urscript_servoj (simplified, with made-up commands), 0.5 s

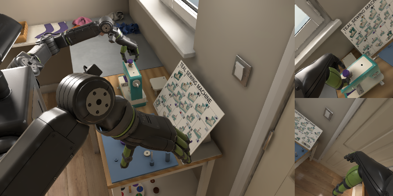R joints 8 117 32 111 -67 82 -146, 359 -334 511, 0 0 -100, 100 0 0, 96, tips 15 -12 123, 21 106 124, 4 106 125, -13 107 122, -28 104 102. L joints 43 74 -28 92 76 -70 2, 501 471 247, -1 1 -100, -99 12 1, 19, tips 15 -23 124, 15 -71 125, 6 -43 74, -10 -41 66, -21 -39 59. Torso joints 425. Base. Camera 261 -632 930, 22 73 -64, 96 -30 -1
right: servoj([0.1479, 2.0483, 0.5630, 1.9403, -1.1756, 1.4367, -2.5520])
right: rq_move(0)
right: set_thumb([0.015, -0.012, 0.123])
right: set_index([0.021, 0.106, 0.124])
right: set_middle([0.004, 0.106, 0.125])
right: set_ring([-0.013, 0.107, 0.122])
right: set_little([-0.028, 0.104, 0.102])
left: servoj([0.7541, 1.2950, -0.4905, 1.5986, 1.3348, -1.2165, 0.0386])
left: rq_move(204)
left: set_thumb([0.015, -0.023, 0.124])
left: set_index([0.015, -0.071, 0.125])
left: set_middle([0.006, -0.043, 0.074])
left: set_ring([-0.010, -0.041, 0.066])
left: set_little([-0.021, -0.039, 0.059])
set_torso([0.425])
set_base([0.000, 0.000, 0.0000])

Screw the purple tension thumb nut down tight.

left: servoj([0.8475, 1.1690, -0.5741, 1.7541, 0.7789, -1.6086, 1.0184])
left: rq_move(205)
left: set_ring([-0.010, -0.040, 0.065])
set_base([0.000, 0.000, 0.0001])
